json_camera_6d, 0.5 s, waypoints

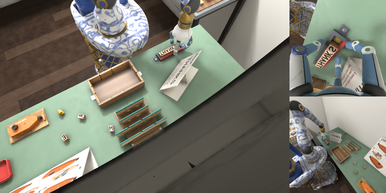R 172 -252 875, -1 41 91, 58 75 -33, 57, tips 0 -47 147, 28 16 146, -26 17 146. Camera 736, -3 -40 -91
{"arm": {"position": [0.172, -0.252, 0.875], "rotation": [0.817, -0.525, 0.239, 0.577, 0.748, -0.328], "gripper": 0.057, "thumb": [0.000, -0.047, 0.147], "index": [0.028, 0.016, 0.146], "middle": [-0.026, 0.017, 0.146]}}

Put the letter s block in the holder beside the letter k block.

{"arm": {"position": [0.158, -0.249, 0.848], "rotation": [0.823, -0.507, 0.257, 0.568, 0.741, -0.358], "gripper": 0.057, "thumb": [0.000, -0.047, 0.147], "index": [0.027, 0.014, 0.147], "middle": [-0.027, 0.017, 0.146]}}
